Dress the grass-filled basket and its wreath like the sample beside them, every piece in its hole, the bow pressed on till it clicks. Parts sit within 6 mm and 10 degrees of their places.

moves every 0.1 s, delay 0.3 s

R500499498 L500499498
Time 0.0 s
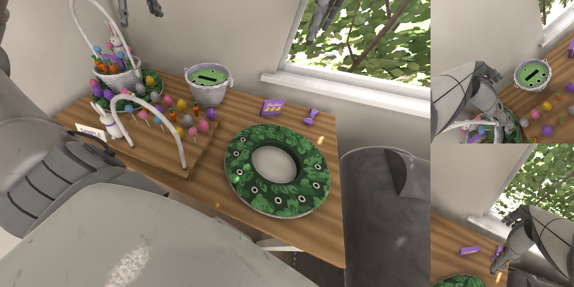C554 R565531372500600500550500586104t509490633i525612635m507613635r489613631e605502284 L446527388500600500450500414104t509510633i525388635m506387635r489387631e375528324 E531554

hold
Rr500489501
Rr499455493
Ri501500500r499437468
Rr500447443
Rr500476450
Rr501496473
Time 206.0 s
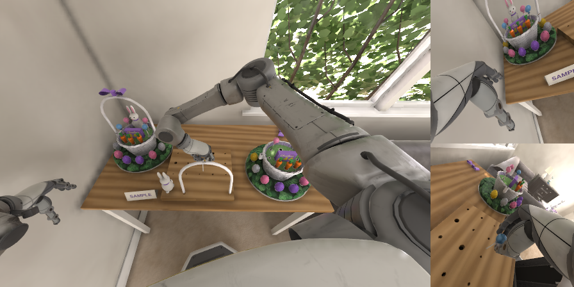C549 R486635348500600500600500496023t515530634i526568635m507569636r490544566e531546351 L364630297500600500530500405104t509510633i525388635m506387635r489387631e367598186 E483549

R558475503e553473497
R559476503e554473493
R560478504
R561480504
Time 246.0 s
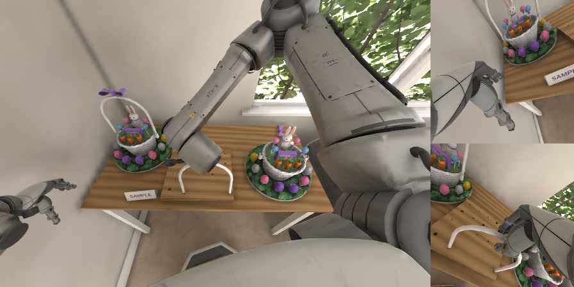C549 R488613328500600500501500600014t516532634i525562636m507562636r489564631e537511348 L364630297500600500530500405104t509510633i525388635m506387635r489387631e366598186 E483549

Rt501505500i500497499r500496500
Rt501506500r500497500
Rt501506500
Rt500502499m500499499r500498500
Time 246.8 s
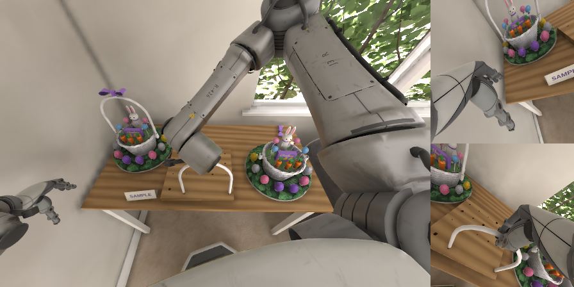C548 R488613328500600500501500600000t517542634i525555635m507554635r489555632e537511348 L364630297500600500530500405104t509510633i525388635m506387635r489387631e366598186 E483549

R501498499
R501494500t500506498m500499499
R501488500t500506498i499496499
R501482501t500506498
R502476502
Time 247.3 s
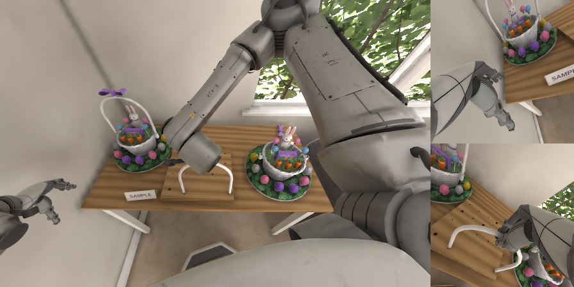C549 R488613328500600500501500600000t517542635i525555635m507553635r489554632e537510348 L364630297500600500530500405104t509510633i525388635m506387635r489387631e366598186 E483549

R504466503
R506454505e529464486
R511446506500501500500
R516444508t500506498i499495498
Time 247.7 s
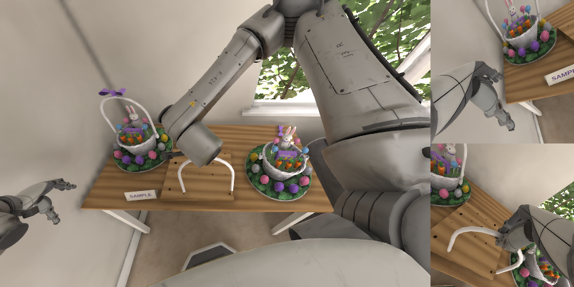C549 R488605329500600500501500600000t517542634i525555636m507553635r489554631e541505346 L364630297500600500530500405104t509510633i525388635m506387635r489387631e366598186 E483549

R524446510500502501500t500505498
R530450512500502501500t500506498
R537454514500502500500t500506499
R541458515500502500500t500506499e565492471
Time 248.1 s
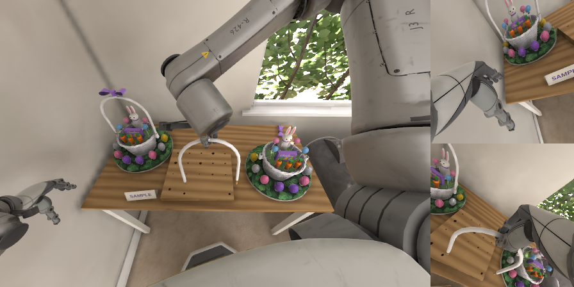C548 R492583332500600500502500600000t517542634i525554636m507553635r489554631e556490339 L364630297500600500530500405104t509510633i525388635m506387635r489387631e366598186 E483549

R545463515500503500500t500506499e567499468
R548468515500503500500t500506498e565508468
R552473516500503500500t500506498e563516466
R554476516t499506498e560520464
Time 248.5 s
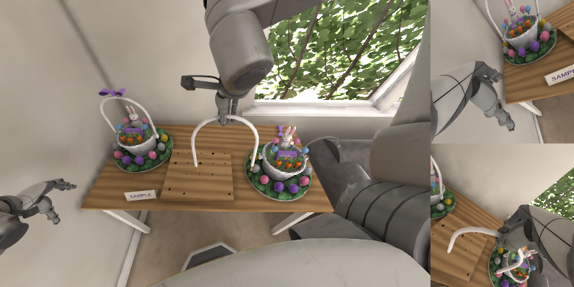C549 R507565338499600500505500600000t517542635i525554635m507553635r489554631e583484329 L363630297500600500530500405104t509510633i525388635m506387635r489387631e366599186 E483549

R555481516500502500500t499505498e555524463
R556484516500503500500t499505498
R557488516t499505498
R558492515500502499500t499505499
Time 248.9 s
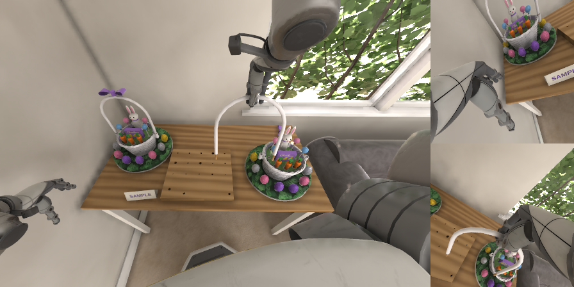C549 R528554345498600500508500600000t517542634i525554635m507553635r489554631e610490314 L363630297500600500530500405104t509510633i525388635m506387635r489387631e366598186 E483549

R558495515500502500500t499505499
R558498515500503500500t499506499
R557503516t499506498
R555508515501502499500t499506498
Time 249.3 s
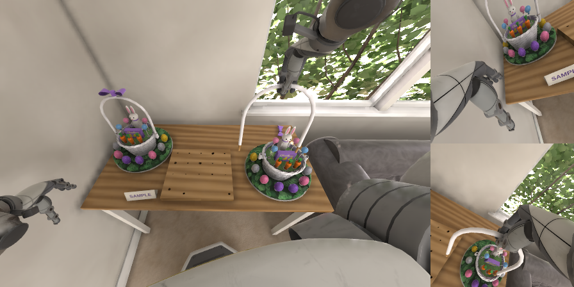C548 R551549352498600500512501599000t517542634i525554635m507553635r489554631e630502298 L363630297500600500530500405104t509510633i525388635m506387635r489387631e366598186 E483549

R546515512t499506498
R536521508t499505498e510518479
R519523504t499505499
R506520501t499505499
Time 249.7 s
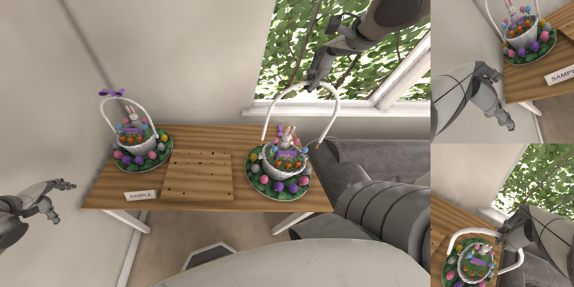C548 R574552359498600500515501599000t517542634i525554635m507553635r489554631e640514283 L363630297500600500530500405104t509510633i525388635m506387635r489387631e365598186 E483549

R500513499t499505499r500501500
Rt499506498m500499500
Rt499506498
Rt499506498r500499500
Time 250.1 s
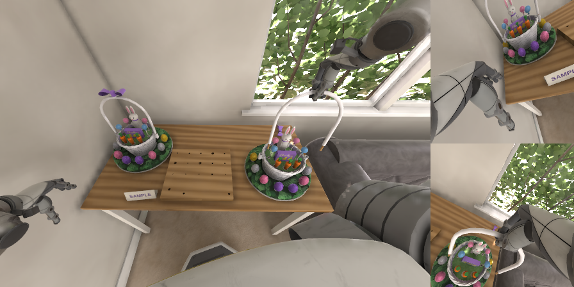C548 R581561361498600500515500599000t517542635i525554635m507553635r489554631e643519277 L363630297500600500530500405104t509510633i525388635m506387635r489387631e365599186 E483549

Rt499505498
Rt498504499i499497499
Rt498504499
Rt498504499
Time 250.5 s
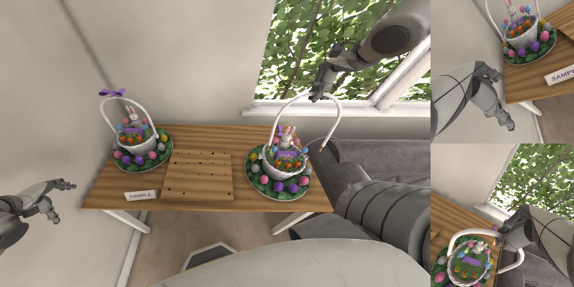C548 R581561361498600500515500599000t517542634i525554635m507553635r489555632e643519276 L363630297500600500530500405104t509510633i525388635m506387635r489387631e365599186 E483549

Rt499505499
Rt499505499
Rt499505499
Rt498504499
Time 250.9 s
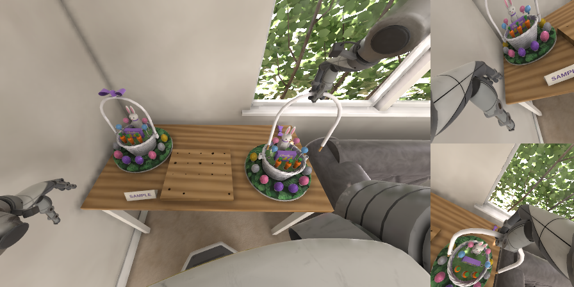C548 R581561361498600500515500599000t517542635i525554635m507553635r489554632e643519276 L363630297500600500530500405104t509510633i525388635m506387635r489387631e365599186 E483549

R499499498t498504498
Rt498505498
Rt498505498
Rt498504499
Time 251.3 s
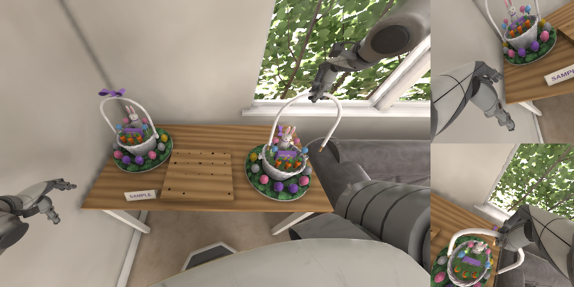C548 R581561361498600500515500599000t517542635i525554636m507553635r489554632e643519276 L363630297500600500530500405104t509510633i525388635m506387635r489387631e365599186 E483549

Rt498504499r500499499
Rt498504499
R500501499t499505499
R500506499502500501500t499505499r500501500
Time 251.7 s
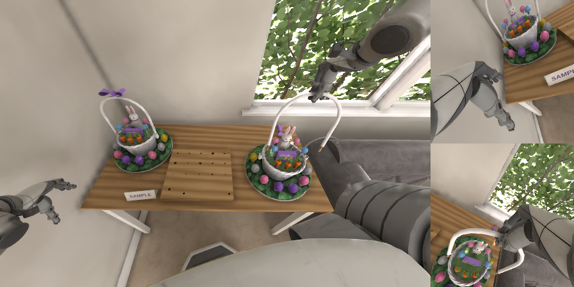C548 R581561360498600500515500599000t517542635i525554635m507553635r489554631e643519276 L363630297500600500530500405104t509510633i525388635m506387635r489387631e365599186 E483549

R500511499504501501500t498505499
R500514499506501501500t498505498
R500516498507501500500t498505498
R500518498507501500500t498504498
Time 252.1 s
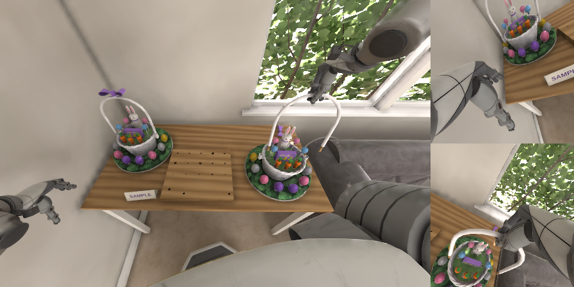C548 R581564361497600503515498599000t517542635i525554635m507553635r489555631e643519275 L363630297500600500530500405104t509510633i525388635m506387635r489387631e365599186 E483549

R500517498506501500500t498504499
R500516499t498504499
R500514499t498505499
R500511499501500501500t499505499
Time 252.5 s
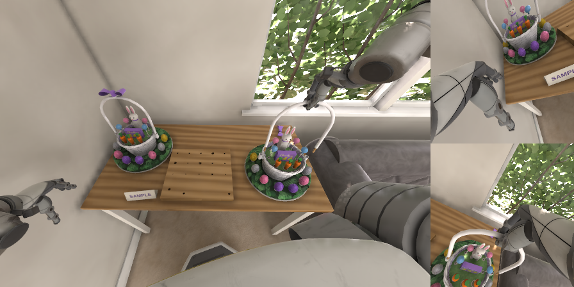C548 R581570361497599511516489598000t517542634i525554635m507553635r489555631e644521273 L363630297500600500530500405104t509510633i525388635m506387635r489387631e365599186 E483549

R500507498t498505499
R501503498t498505498
Rt498505498
Rt498505498
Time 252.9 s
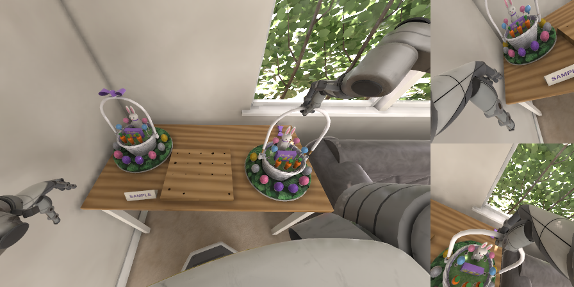C548 R581576361497599513517487598000t517542635i525554635m507553635r489555631e644521272 L363630297500600500530500405104t509510633i525388635m506387635r489387631e365599186 E483549

Rt498504499
Rt498504499
Rt498504499
Rt498505499
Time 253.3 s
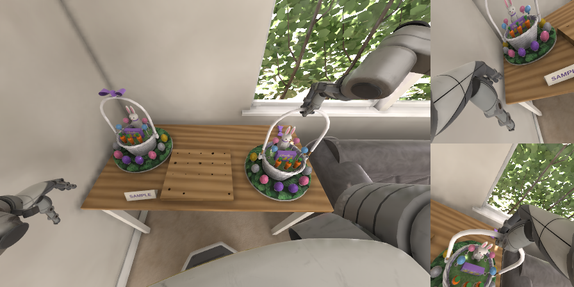C548 R581576361496599513517487598000t517542634i525554635m507553635r489555631e644521272 L363630297500600500530500405104t509510633i525388635m506387635r489387631e365599186 E483549

Rt498505499
Rt498505499
Rt498505498
Rt498505498
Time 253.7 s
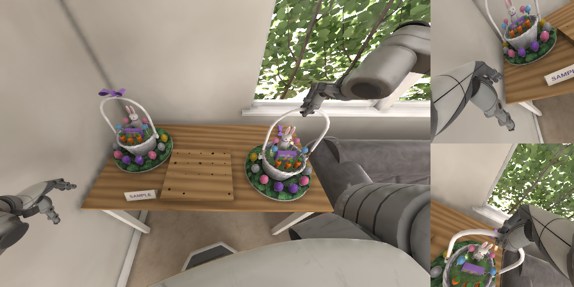C548 R581576361496599513517487598000t517542635i525554635m507553635r489555631e644521272 L363630297500600500530500405104t509510633i525388635m506387635r489387631e365599186 E483549

Rt498505498
Rt498505499
Rt498505499
R500500500t498505499
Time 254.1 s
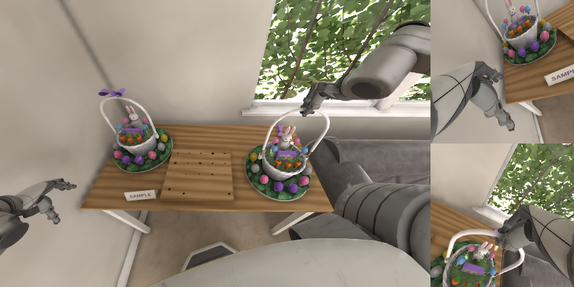C548 R581576361496599513517487598000t517542635i525554635m507553635r489555631e644521272 L363630297500600500530500405104t509510633i525388635m506387635r489387631e365599186 E483549

R500501501500501500500t498505498
R500501501t498505498
R500501500t498505498
R500502499t498505499
